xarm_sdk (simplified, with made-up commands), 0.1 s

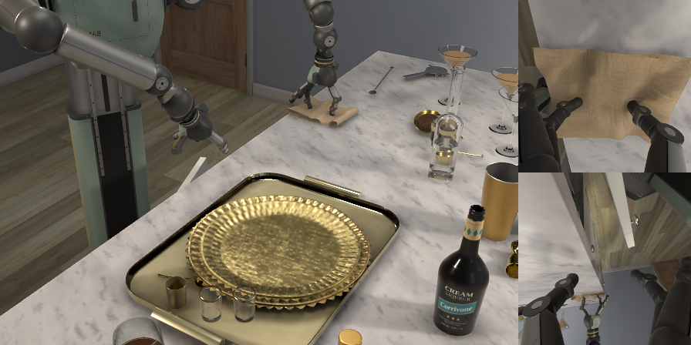R 370 172 54, -36 51 -78, -87 -49 9, 78, tips 0 -49 145, 23 103 129, 0 47 147, -23 102 129. L 239 618 19, -1 -1 -100, 90 43 -1, 67, tips 0 44 145, 23 -98 133, 0 -41 147, -23 -98 133. Camera 1801 -417 861, -77 40 -50, 46 89 0
right.set_servo_cartesian([370.5, 172.2, 54.5, 173.7, 38.1, -64.4])
right.set_gripper_position(527)
right.move_thumb(0.0, -48.8, 145.1)
right.move_index(23.0, 102.7, 129.1)
right.move_middle(0.0, 47.1, 146.5)
right.move_ring(-23.0, 102.5, 129.0)
left.set_servo_cartesian([238.7, 618.4, 19.3, -179.5, 0.2, 115.7])
left.set_gripper_position(450)
left.move_thumb(0.0, 43.6, 145.2)
left.move_index(23.0, -98.2, 132.9)
left.move_middle(0.0, -40.8, 146.7)
left.move_ring(-23.0, -97.7, 133.2)

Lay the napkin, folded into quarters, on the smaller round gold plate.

right.set_servo_cartesian([370.4, 172.4, 54.5, 173.7, 38.1, -64.4])
right.set_gripper_position(532)
right.move_thumb(0.0, -49.2, 145.1)
right.move_index(23.0, 103.1, 129.1)
right.move_middle(0.0, 47.5, 146.5)
right.move_ring(-23.0, 102.6, 129.0)
left.set_servo_cartesian([213.0, 619.1, 18.2, -179.5, 0.2, 113.3])
left.set_gripper_position(441)
left.move_thumb(0.0, 42.6, 145.2)
left.move_index(23.0, -99.6, 131.4)
left.move_middle(0.0, -41.0, 146.9)
left.move_ring(-23.0, -99.7, 132.2)
